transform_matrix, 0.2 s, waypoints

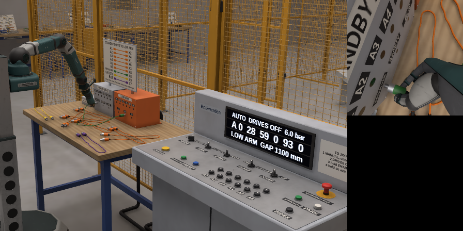R 669 277 916, 49 67 -56, -4 -63 -78, 7, tips 16 32 124, 16 62 126, 7 46 62. Base. Camera -905 -2778 1824, 58 76 -28, 80 -60 2
matrix: 0.872 -0.043 0.487 0.669 -0.404 -0.626 0.668 0.277 0.276 -0.779 -0.563 0.916; gripper: 0.007; thumb: 0.016 0.032 0.124; index: 0.016 0.062 0.126; middle: 0.007 0.046 0.062
base: 0.000 0.000 0.000

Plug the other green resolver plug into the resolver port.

matrix: 0.872 -0.043 0.488 0.669 -0.404 -0.625 0.668 0.277 0.276 -0.779 -0.562 0.916; gripper: 0.000; thumb: 0.018 0.043 0.121; index: 0.018 0.050 0.122; middle: 0.006 0.046 0.062
